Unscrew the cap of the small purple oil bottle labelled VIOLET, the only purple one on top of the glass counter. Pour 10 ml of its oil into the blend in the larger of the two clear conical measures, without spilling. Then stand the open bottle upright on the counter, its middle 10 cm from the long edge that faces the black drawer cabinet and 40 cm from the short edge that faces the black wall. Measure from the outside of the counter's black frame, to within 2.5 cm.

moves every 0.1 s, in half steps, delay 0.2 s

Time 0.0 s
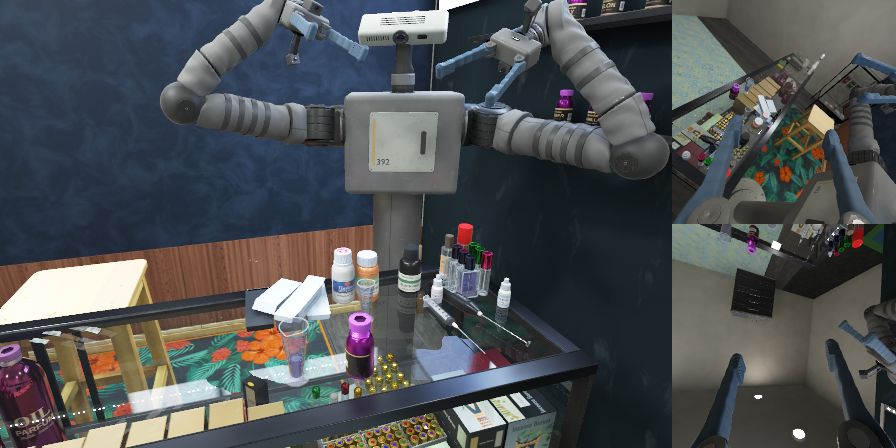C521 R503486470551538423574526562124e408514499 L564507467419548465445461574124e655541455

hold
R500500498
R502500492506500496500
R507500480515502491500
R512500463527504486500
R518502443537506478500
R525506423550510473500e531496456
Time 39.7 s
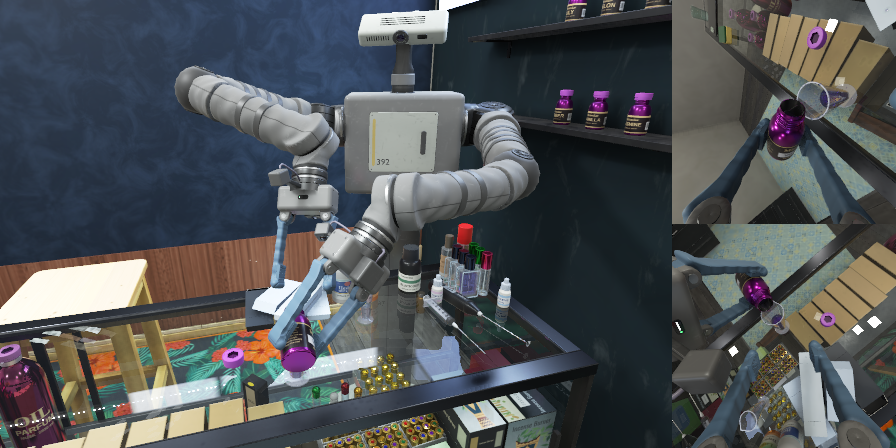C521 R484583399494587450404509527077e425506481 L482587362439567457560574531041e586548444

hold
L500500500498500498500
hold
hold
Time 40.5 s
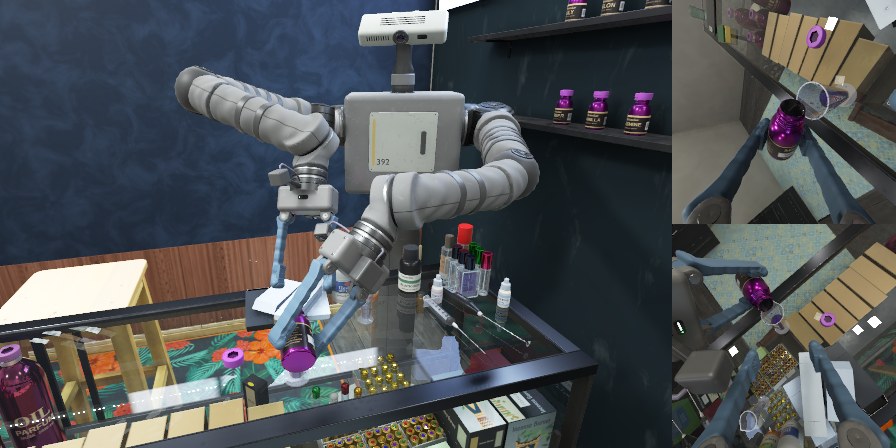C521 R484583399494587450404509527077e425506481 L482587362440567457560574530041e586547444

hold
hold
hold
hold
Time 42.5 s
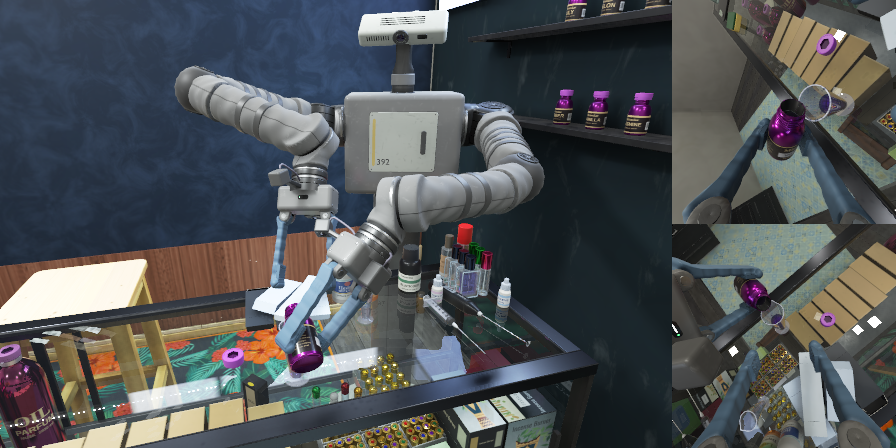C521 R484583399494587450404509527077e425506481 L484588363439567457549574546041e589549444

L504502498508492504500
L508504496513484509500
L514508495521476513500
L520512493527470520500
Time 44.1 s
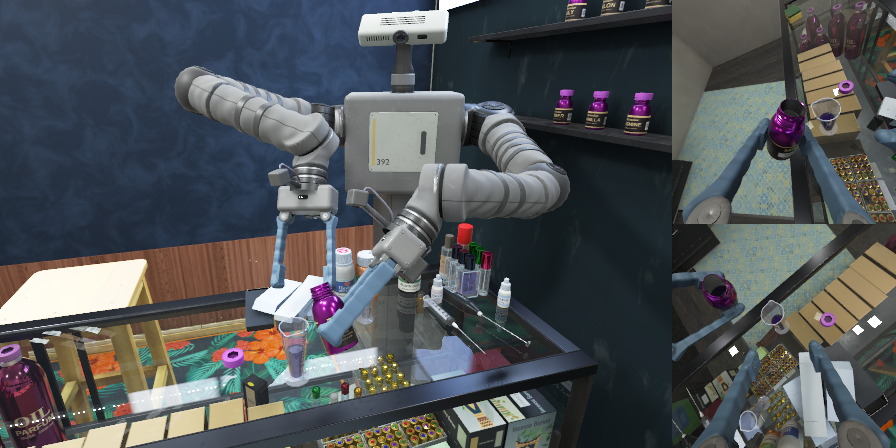C521 R484583399494587450404509527077e424506481 L496582366432563462489542590041e603557444

L515522551534484536500
L517534553534484536500
L517552555534484536500
L517576551530486534500
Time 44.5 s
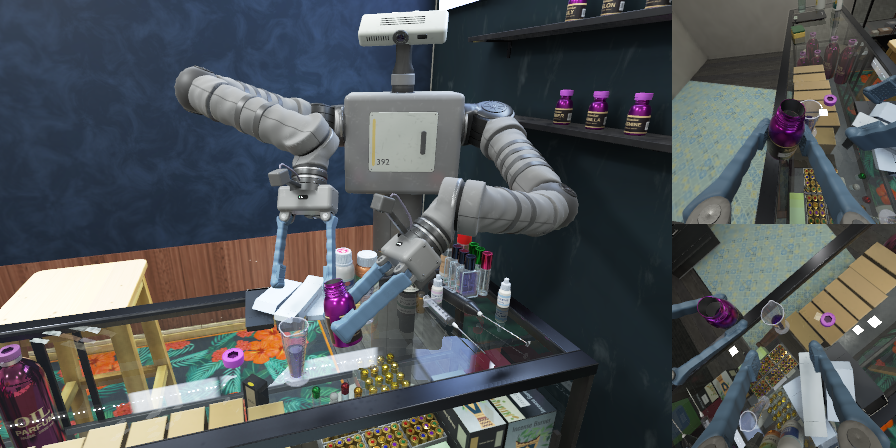C521 R484583399494587450404509527077e424506481 L498586374424556466475522594041e611568447

L513592545526488528500
L510586533517492519500
L507570520511496513500
L503552512506498506500
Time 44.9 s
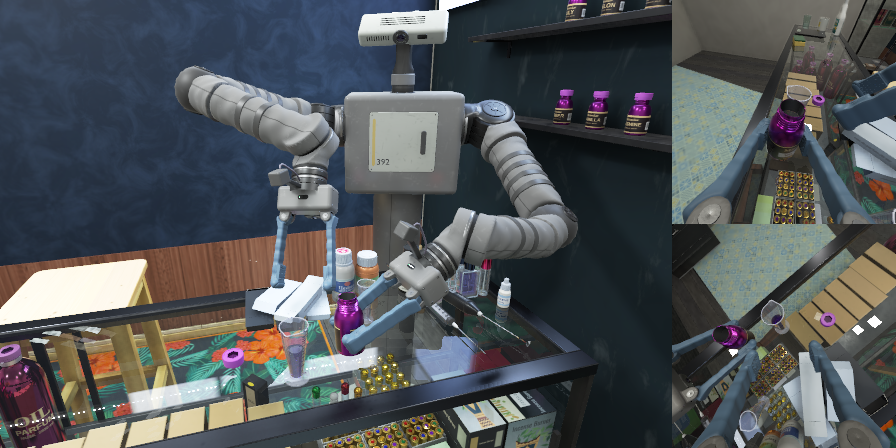C521 R484584399494587450404509527077e424506481 L501598381418548469466503594041e616582455

L502542506
L502530502
L500520502500500500533
L500512500
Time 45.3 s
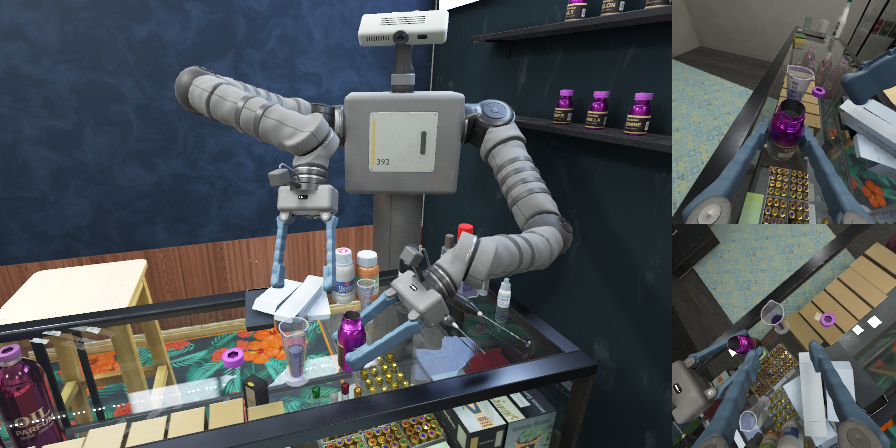C521 R484583399494587450404509527077e425506481 L501605383417546469465500594041e617587458

L500506500500500500500
hold
hold
hold
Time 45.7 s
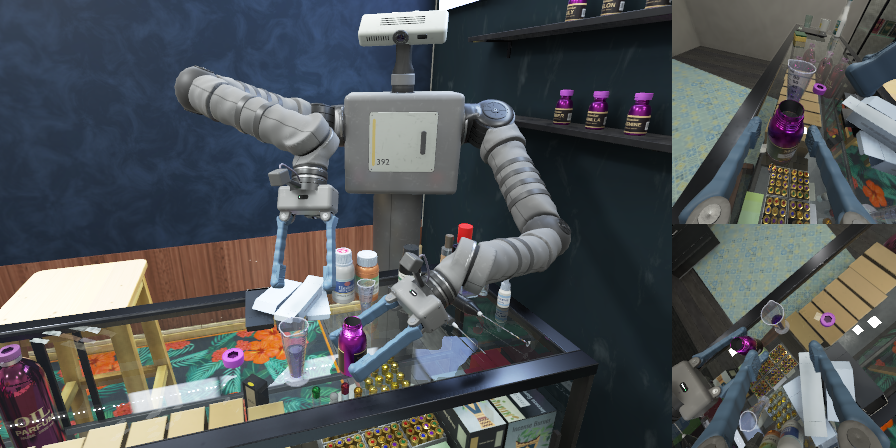C521 R484583399494587450404509527077e425506481 L501606383417546469465500594074e617587459

hold
hold
hold
hold
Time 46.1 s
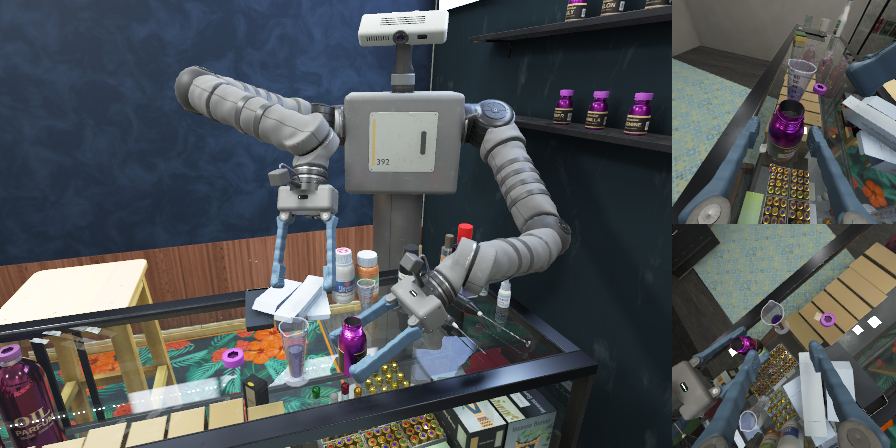C521 R484583399494587450404509527077e425506481 L501606383417546469465500594074e617587459

hold
hold
L508494504
L516486507
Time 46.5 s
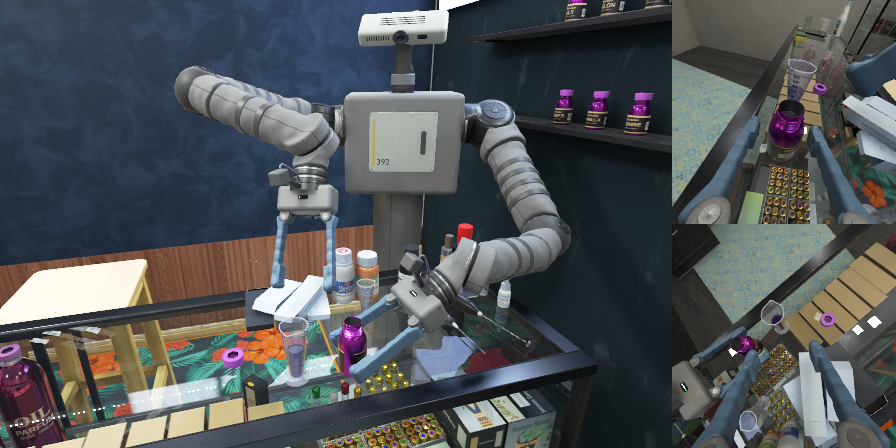C521 R484583399494587450404509527077e425506481 L501606383417546469465500594074e617587459

L533472514
L545458517
L553440519500496502500
L555428519500492502508e556490507
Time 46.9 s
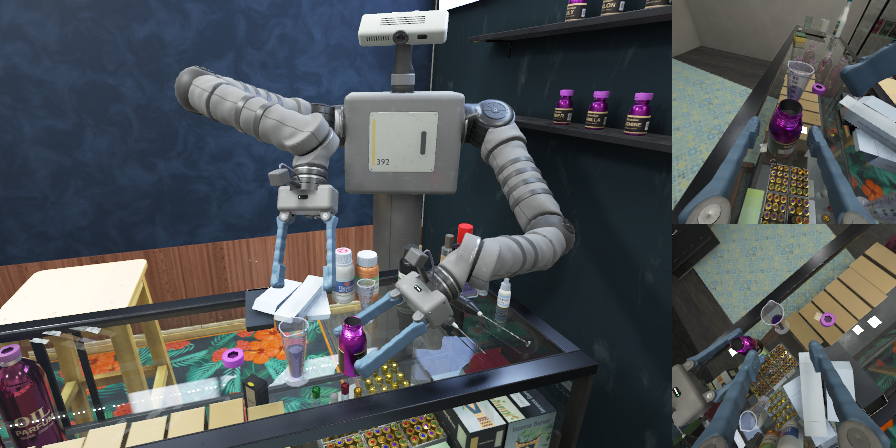C521 R484583399494587450404509527077e424506481 L505603384417546469465500594074e621587459

L547418517500488504500
L539414514498486504514
L529414510498484506500
L522420505498484506500
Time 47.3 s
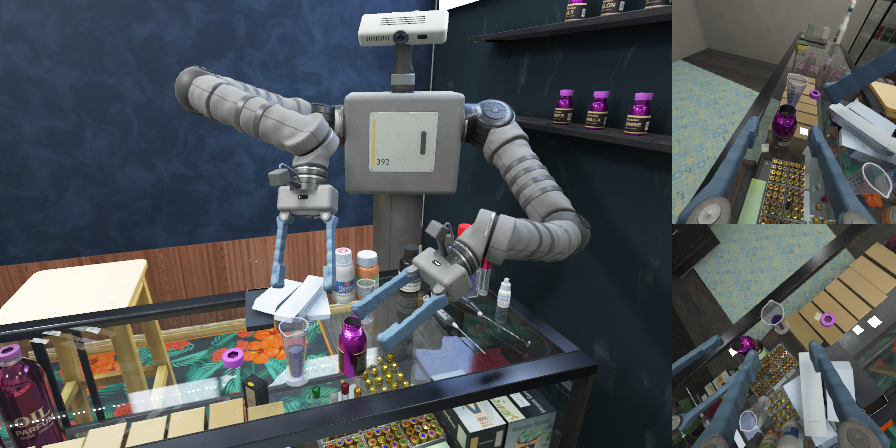C521 R484583399494587450404509527077e424506481 L513592387418545464460500592088e629585460

L514438505498486504500
L510456503
L506474500500494502500
L504486500500498502503
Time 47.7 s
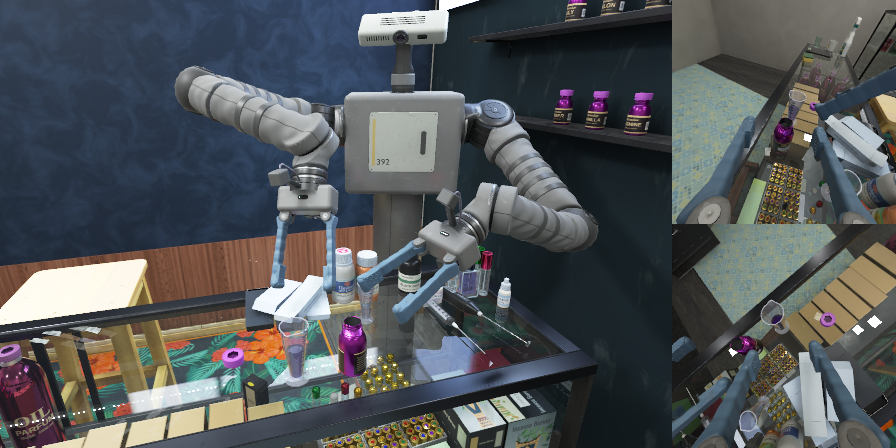C521 R484584399494587450404509527077e424506481 L515581388420543457453500588088e632583460

L500494500500500502503
L500498500500500500503
hold
hold
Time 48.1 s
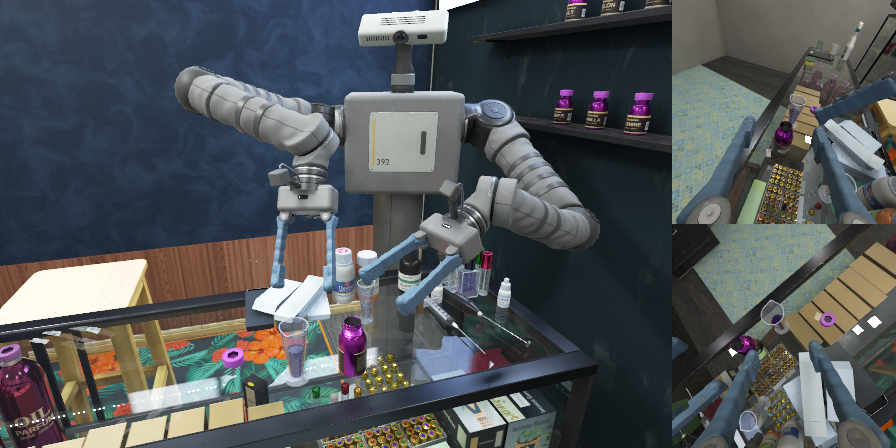C521 R484583399494587450404509527077e425506481 L516579388420542457452500588091e632583460

hold
hold
hold
hold
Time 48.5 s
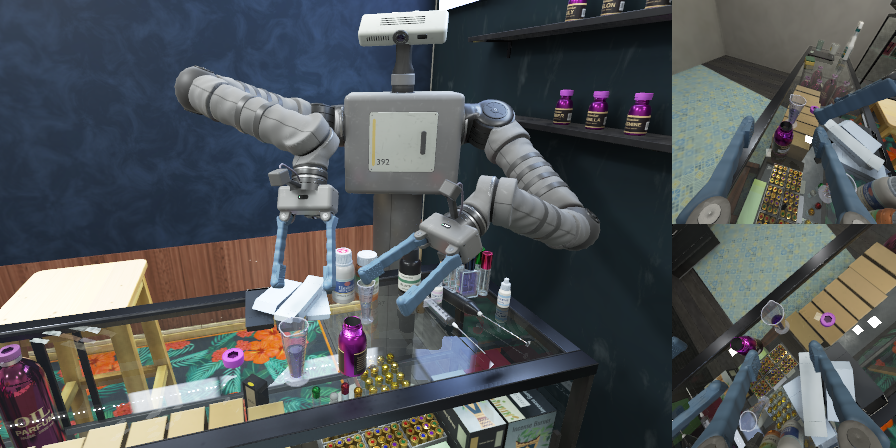C521 R484583399494587450404509527077e425506481 L516579388420542457452500588091e632583459

hold
hold
hold
hold
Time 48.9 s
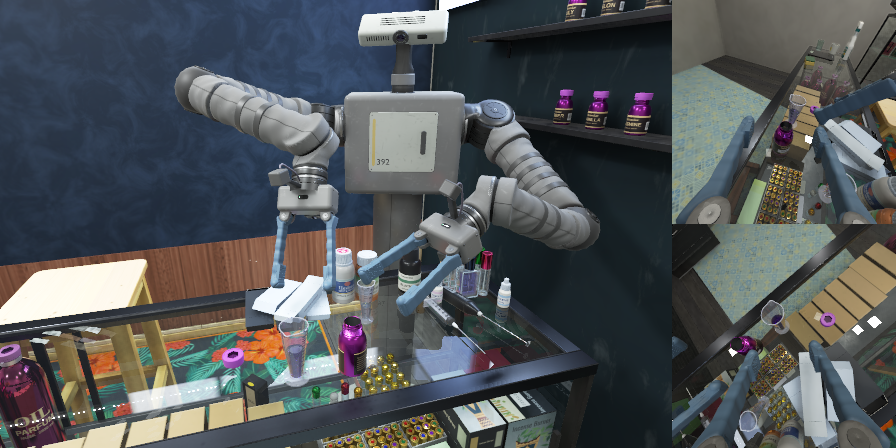C521 R484583399494587450404509527077e425506481 L516579388420542457452500588091e632583459

hold
hold
hold
hold
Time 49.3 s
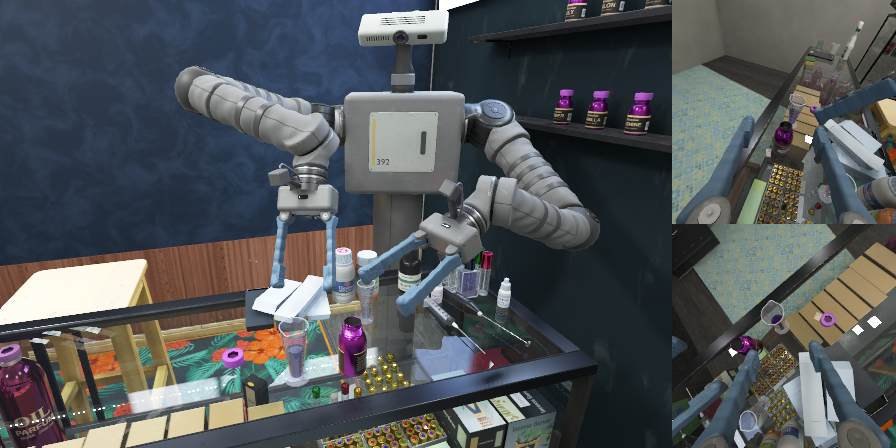C521 R484583399494587450404509527077e425506481 L516579388420542457452500588091e632583459

hold
hold
hold
hold
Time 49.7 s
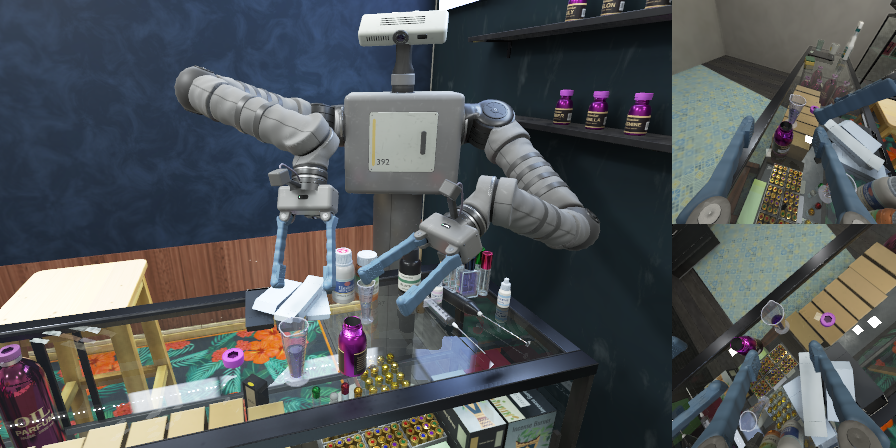C521 R484583399494587450404509527077e425506481 L516579388420542457452500588091e632583459

done
